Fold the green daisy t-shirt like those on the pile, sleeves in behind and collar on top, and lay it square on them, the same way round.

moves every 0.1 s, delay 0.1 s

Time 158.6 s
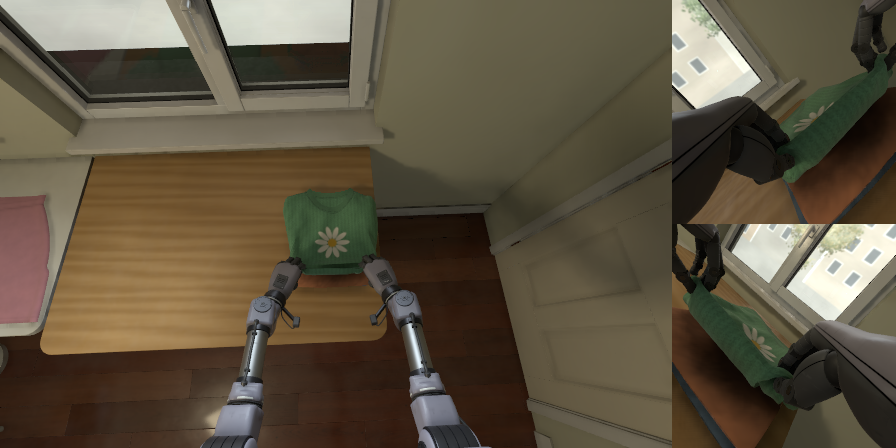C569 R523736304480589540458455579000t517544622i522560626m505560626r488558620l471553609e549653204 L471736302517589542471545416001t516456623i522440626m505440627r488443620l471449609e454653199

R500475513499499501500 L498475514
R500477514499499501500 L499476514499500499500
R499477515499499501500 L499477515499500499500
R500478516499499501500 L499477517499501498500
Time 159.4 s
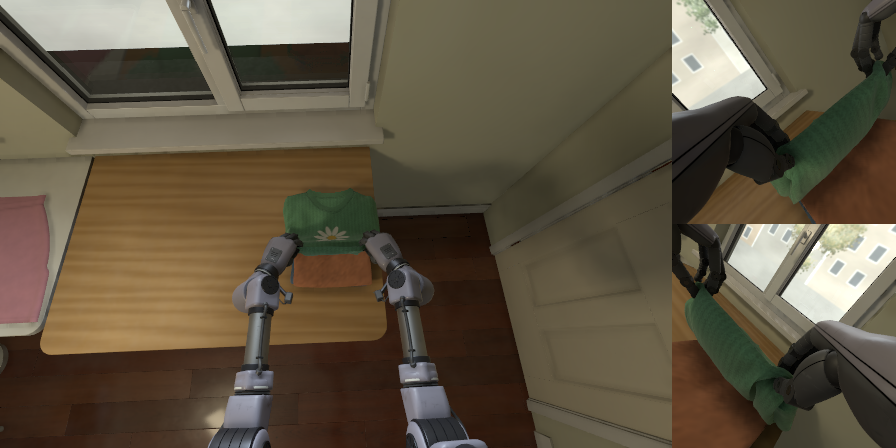C569 R523717317476591535457458580000t517544622i522560626m505560626r488558620l471553609e544653207 L470717315522590537470542414001t516456623i522440626m505440627r488443620l471449609e459653203

R500480519499500501500 L499480518498500499500
R500480520498499501500 L499480519498501498500
R500479520498499502500 L498480520
R499480520 L498480520499500499500
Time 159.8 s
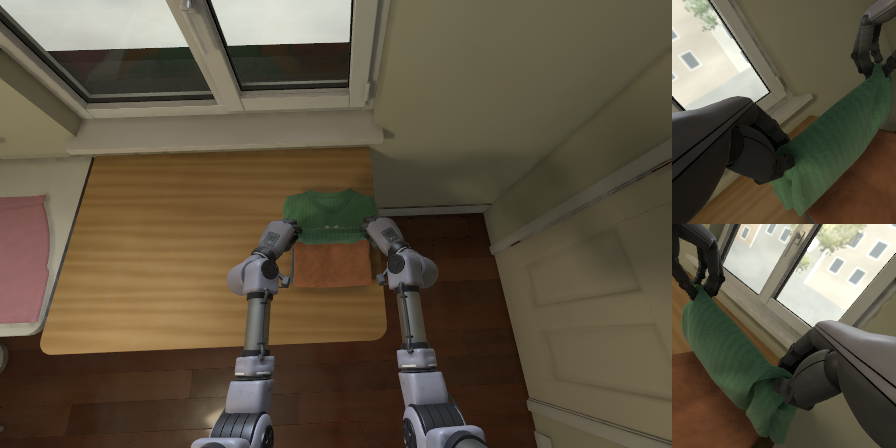C569 R522708325474591532457459581000t517544622i522560626m505560626r488558620l471553609e543653212 L470708323524591534470541414001t516456623i522440626m505440627r488443620l471449609e460653208

R499481520499500501500 L499480520499500499500
R499480521499500501500 L499481520499500499500
R500481521499500501500 L499481521499500499500
R500482520499500501500 L499481521498500499500
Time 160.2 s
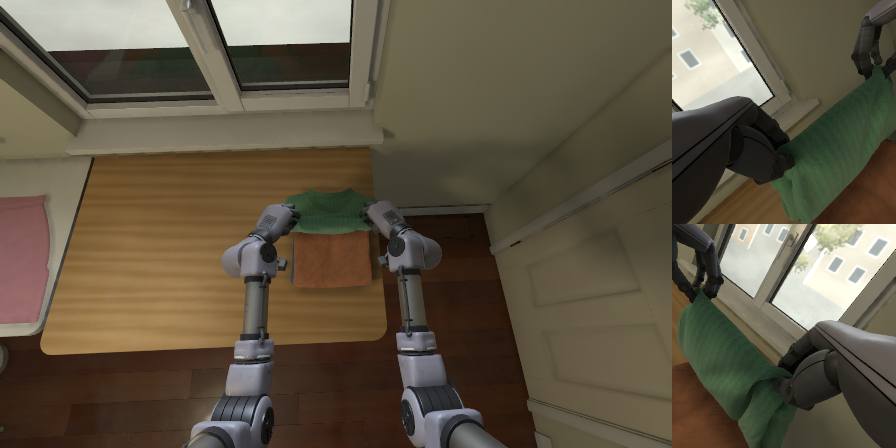C569 R522700333472591531458460581001t517544622i522560626m505560626r488558620l471553609e542652220 L469700331526591533471540413001t516456623i522440626m505440627r488443620l471449609e459652216

R500481520498499501500 L499481521
R499480521 L498481520499501499500
R499481521499500500500 L499481520499501499500
R499481520498500501500 L498481520498500499500
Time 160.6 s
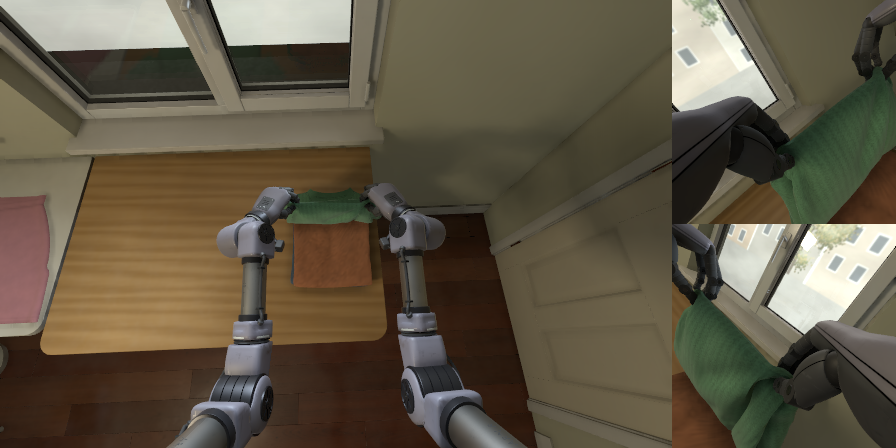C569 R522692342471591529458461582001t517544622i522560626m505560626r488558620l471553609e543650228 L469692340527591531471538412001t516456623i522440626m505440627r488443620l471449609e459651224

R499480520 L499481520498500499500
R500480520499500501500 L499480520
R499480520498499501500 L499480520499501499500
R500480520498499501500 L499479520498501499500
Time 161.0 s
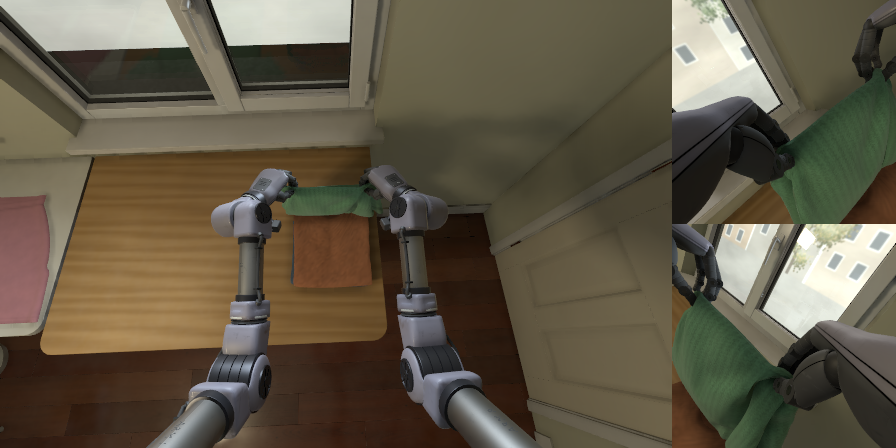C569 R521684350469591526458462583001t517544622i522560626m505560626r488558620l471553609e543648237 L468684348528591529471537412001t516456623i522440626m505440627r488443620l471449609e458648233

R500479520498500501500 L499479520498500498500
R500479519498500501500 L499479519498500498500
R500478517498500501500 L499479517498500499500
R500477516498500502500 L498477516498500499500
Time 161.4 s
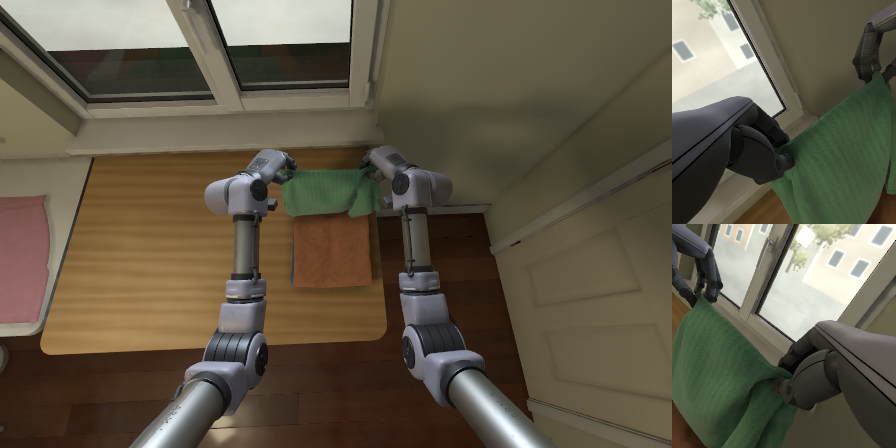C569 R521675358468592523458464584001t517544622i522560626m505560626r488558620l471553609e543644246 L468675356531592526471535411001t516456623i522440626m505440627r488443620l471449609e456644242

R500477514497499502500 L499477513498500498500
R500475512497499502500 L499475512497501498500
R500475511497500502500 L499475511497501498500
R500479508497500502500 L499478509497500498500
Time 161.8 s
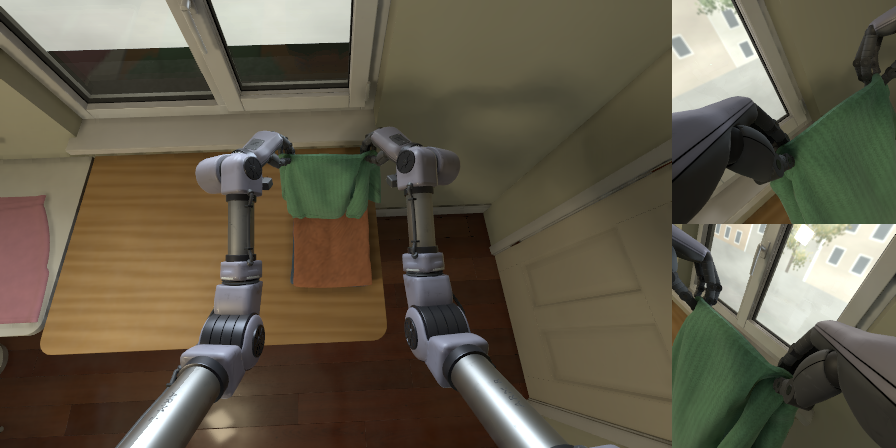C569 R521665364465592519459466585001t517544622i522560626m505560626r488558620l471553609e544640254 L468665362533592522471532410001t516456623i522440626m505440627r488443620l471449609e455640250

R500485506 L499485505
R500492502 L500492502499500499500
hold
hold
